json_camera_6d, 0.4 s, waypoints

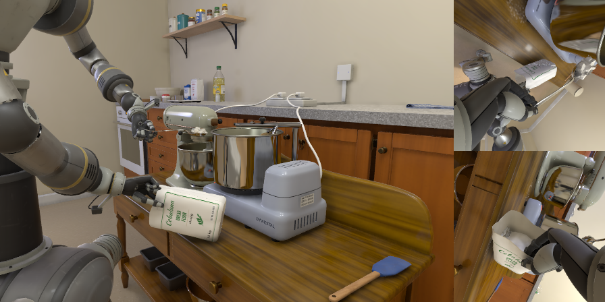R -180 146 839, 85 47 -24, 35 -18 92, 0, tips 13 33 104, 19 44 105, 5 45 105, -9 36 46, -18 35 43. L -230 -62 935, 47 8 -88, -12 -98 -15, 0, tips 14 -35 104, 20 -45 106, 6 -44 104, -9 -36 47, -18 -36 43. Camera 408, -1 -98 -18
{"right": {"position": [-0.180, 0.146, 0.839], "rotation": [-0.384, 0.866, 0.321, 0.354, -0.182, 0.917], "gripper": 0.000, "thumb": [0.013, 0.033, 0.104], "index": [0.019, 0.044, 0.105], "middle": [0.005, 0.045, 0.105], "ring": [-0.009, 0.036, 0.046], "little": [-0.018, 0.035, 0.043]}, "left": {"position": [-0.230, -0.062, 0.935], "rotation": [0.874, -0.173, 0.455, -0.115, -0.982, -0.152], "gripper": 0.000, "thumb": [0.014, -0.035, 0.104], "index": [0.020, -0.045, 0.106], "middle": [0.006, -0.044, 0.104], "ring": [-0.009, -0.036, 0.047], "little": [-0.018, -0.036, 0.043]}}

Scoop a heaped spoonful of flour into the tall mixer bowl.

{"right": {"position": [-0.179, 0.147, 0.838], "rotation": [-0.391, 0.862, 0.323, 0.360, -0.180, 0.916], "gripper": 0.000, "thumb": [0.017, 0.048, 0.098], "index": [0.017, 0.036, 0.102], "middle": [0.004, 0.036, 0.100], "ring": [-0.009, 0.036, 0.047], "little": [-0.018, 0.035, 0.043]}, "left": {"position": [-0.162, -0.074, 0.947], "rotation": [0.816, -0.170, 0.553, -0.099, -0.983, -0.156], "gripper": 0.000, "thumb": [0.016, -0.056, 0.094], "index": [0.016, -0.027, 0.097], "middle": [0.005, -0.039, 0.102], "ring": [-0.009, -0.035, 0.047], "little": [-0.018, -0.035, 0.043]}}
